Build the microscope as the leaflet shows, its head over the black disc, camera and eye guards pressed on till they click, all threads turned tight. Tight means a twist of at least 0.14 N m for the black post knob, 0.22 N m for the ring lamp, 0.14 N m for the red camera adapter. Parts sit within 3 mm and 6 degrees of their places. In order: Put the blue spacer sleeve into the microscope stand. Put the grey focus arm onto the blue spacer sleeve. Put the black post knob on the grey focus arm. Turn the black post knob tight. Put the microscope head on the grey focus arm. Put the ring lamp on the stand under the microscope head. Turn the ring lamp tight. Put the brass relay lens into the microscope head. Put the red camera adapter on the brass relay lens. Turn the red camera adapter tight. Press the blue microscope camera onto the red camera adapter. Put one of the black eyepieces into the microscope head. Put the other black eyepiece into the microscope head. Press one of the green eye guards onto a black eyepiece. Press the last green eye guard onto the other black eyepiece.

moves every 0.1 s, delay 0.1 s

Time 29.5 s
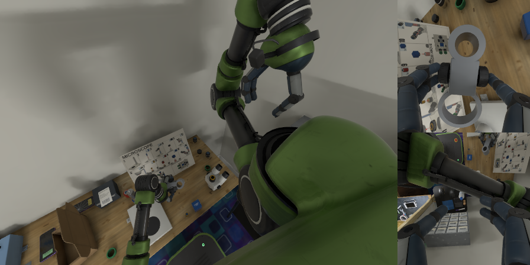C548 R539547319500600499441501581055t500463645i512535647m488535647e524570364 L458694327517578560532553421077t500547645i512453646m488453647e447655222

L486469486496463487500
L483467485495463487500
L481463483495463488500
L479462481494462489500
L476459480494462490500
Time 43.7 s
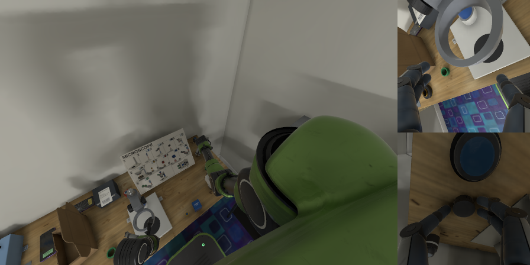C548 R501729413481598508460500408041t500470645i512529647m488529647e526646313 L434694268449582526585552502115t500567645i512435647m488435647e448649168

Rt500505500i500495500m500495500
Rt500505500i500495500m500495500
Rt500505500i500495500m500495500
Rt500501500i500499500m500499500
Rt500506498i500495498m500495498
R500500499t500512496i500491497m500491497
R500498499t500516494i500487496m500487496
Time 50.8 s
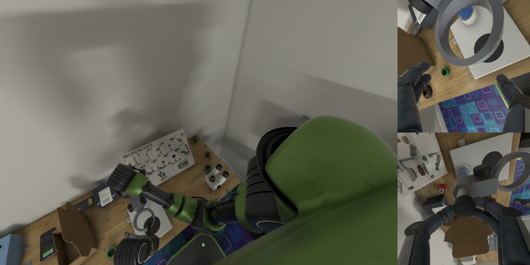C548 R415666313481598491545500411029t500477644i512523646m488523646e506651281 L434694269449582526585552502115t500567645i512435647m488435647e448649168

Rt500510497i500490497m500490497
Rt500504499i500497499m500497499
Rt500499500i500501500m500501500
Rt500498500i500502500m500502500
Rt500497500i500503500m500503500
Rt500496500i500504500m500504500
Rt500494500i500507500m500506500
Rt500494500i500505500
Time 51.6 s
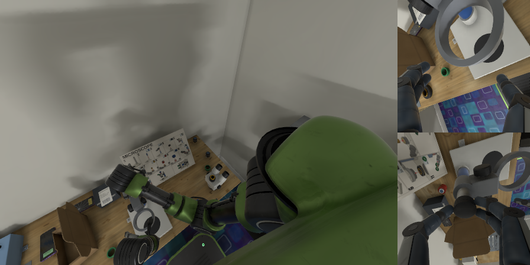C548 R415666313482598491545500411038t500472645i512528646m488528646e507651280 L434694269449582526585552502115t500567645i512435647m488435647e448649168

hold
Rt500498500
R502500500500499500500t500499501
R502500500500494500500
R502499500500489500500
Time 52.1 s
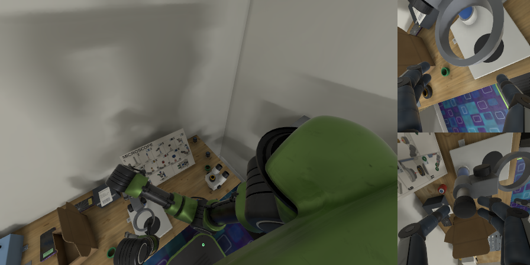C548 R415666313482598490547500412048t500467645i512532646m488531646e507651281 L434694269449582526585552502115t500567645i512435647m488435647e448649168

R501498499500485500500
R501499499500484500500
R501499500500483500500
R501499500500483501500
R501499500500483501500
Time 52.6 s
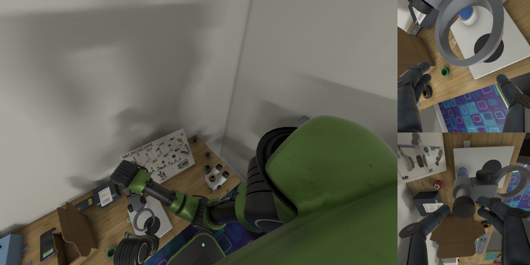C548 R415666312485598486567500426048t500467646i512532646m488531646e507651282 L434694269449582526585552502115t500567645i512435647m488435647e448649168

R501499501500485501500
R495499505500489500500
R488499507
R477499498
R475499485
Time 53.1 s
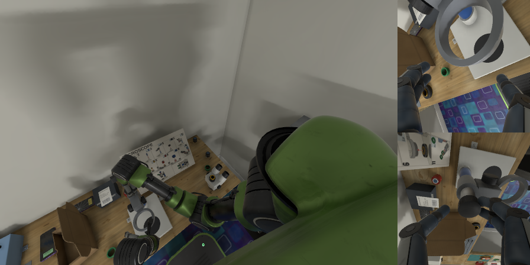C548 R411666314488598484578500437052t500467646i512538647m488534647e504650284 L434694269449582526585552502115t500567645i512435647m488435647e448649168

R498499474i500494500
R527500472500501501500i500488500
R536501490
R528499510i500498500
R523499521i500501500
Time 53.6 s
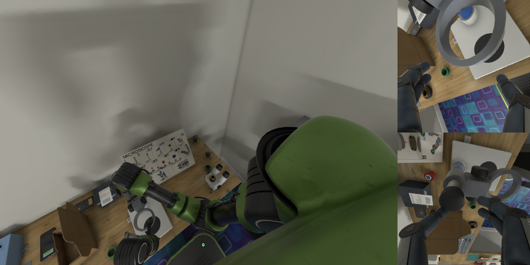C548 R417666308486598484578501437053t500461646i512530647m488532646e510652281 L434694269449582526585552502115t500567645i512435647m488435647e448649169

R525500523t500506499
R507499531t500510499
R484499536t500510499
R471498517t500504499
R472499489t500499500
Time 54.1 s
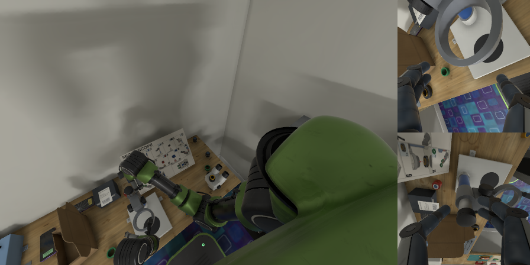C548 R416666320487598484577500437047t500469645i512532647m488534647e506650286 L434694269449582526585552502115t500567645i512435647m488435647e447649168

R471500471
R471499467m500489500
R496499466m500488499
R525500470i500488499m500495500
R536501490m500499500
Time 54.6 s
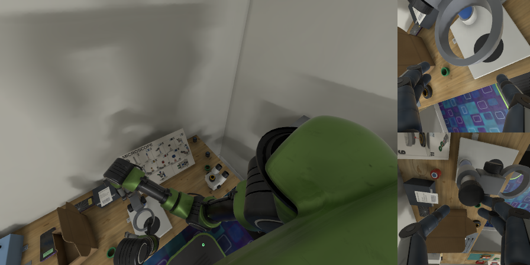C548 R412666307487598484577500437048t500467645i512533647m488530646e506651282 L434694269449582526585552502115t500567645i512435647m488435647e449649168

R528499511i500498500m500502500
R524499521
R525500523t500506499i500501500
R507500530t500509499
R484499536t500510499
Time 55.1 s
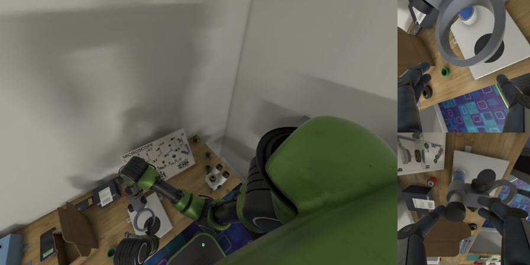C548 R422666314487598484577500437050t500465645i512532647m488532646e513653282 L434694268449582526585552502115t500567645i512435647m488435647e448649168

R471498517t500504500
R472499489t500500501
R471500470t500498500m500497500
R471499467m500489500
R496499466m500488500
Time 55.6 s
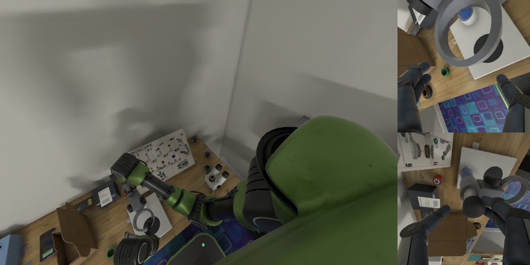C548 R409666312487598484578499437054t500467645i512542647m488535647e502649284 L434694269449582526585552502115t500567645i512435647m488435647e447649168

R525500470i500489499m500495499
R536501490i500493499m500500499
R528499511i500498500m500502500
R524498521
R525500523t500506499
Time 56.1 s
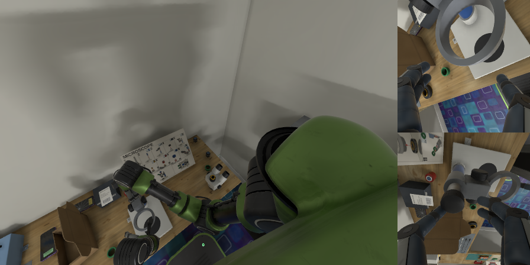C548 R419666310486598484577501437055t500459646i512531646m488532646e511652282 L434694269449582526585552502115t500567645i512435647m488435647e448649168

R507500530t500510499i500501500
R485499539t500511499
R478498533t500504500
R485499518t500499500
hold
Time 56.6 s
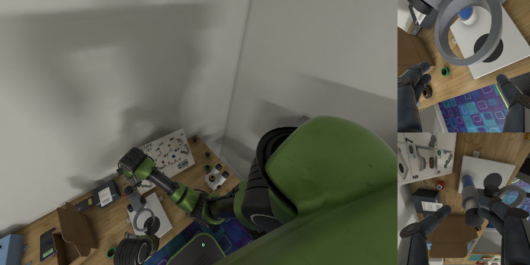C548 R416666323487598484577500437048t500469645i512532646m488535647e506650287 L434694269449582526585552502115t500567645i512435647m488435647e448649168

hold
Rm500494499
R500500496
R494500484m500493499
R486500470
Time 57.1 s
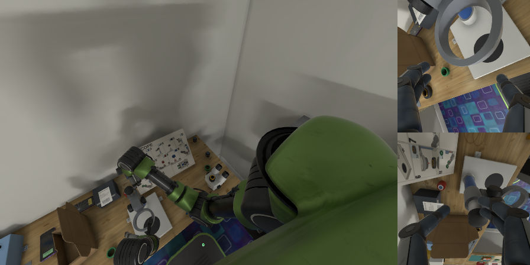C548 R415666322487598484577500437050t500467645i512532646m488536646e505650286 L434694269449582526585552502115t500567645i512435647m488435647e448649168

R474499462m500492499
R470499464m500485499
R495499466i500497500m500485499
R525499470i500489499m500495500
R536500490m500502501
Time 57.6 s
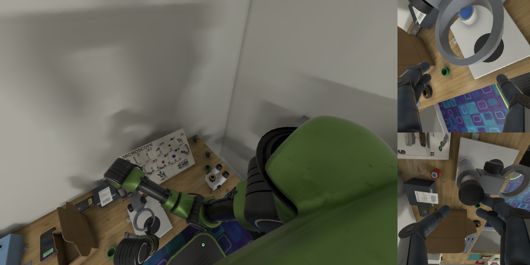C548 R413666307487598484577500437046t500467645i512533647m488527646e507651282 L435694269449582526585552502115t500567645i512435647m488435647e449649169

R528499511i500498500m500505501
R524499521
R525500523t500506500
R507500530t500509500
R484500536t500510499
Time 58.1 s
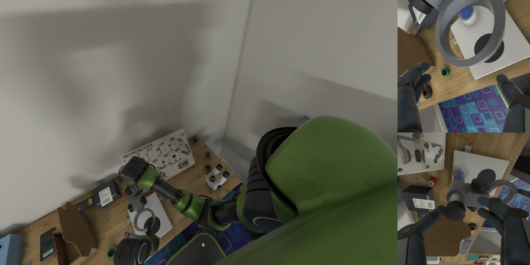C548 R422666314487598484577500437050t500465646i512532646m488532647e512653282 L434694268449582526585552502115t500567645i512435647m488435647e448649168

R471499518t500504500
R472499490t500500499 L500500500
R471499470t500498500
R471499466m500489499
R496499466m500488499
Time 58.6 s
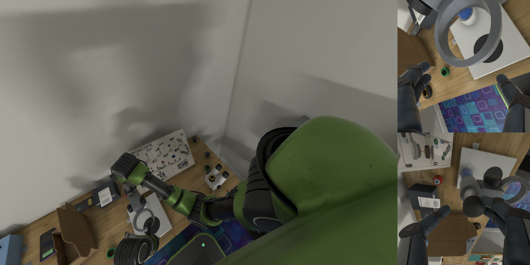C548 R409666312487598484578499437054t500467645i512542647m488535647e502649284 L434694269449582526585552502115t500567645i512435647m488435647e447649168

R525500470i500489499m500495499
R535500489i500493499m500499500
R527499511i500498500m500502500
R524499521
R526500525i500501500
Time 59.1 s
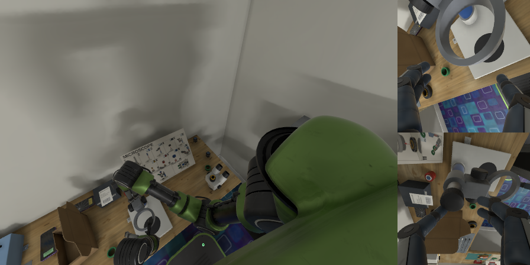C548 R418666310486598484578501437054t500460646i512531646m488532646e511652282 L434694269449582526585552502115t500567645i512435647m488435647e449649169

R509500532t500508499
R485500538t500511499
R472499518t500505500
R472499489t500501500
R471499469t500498500
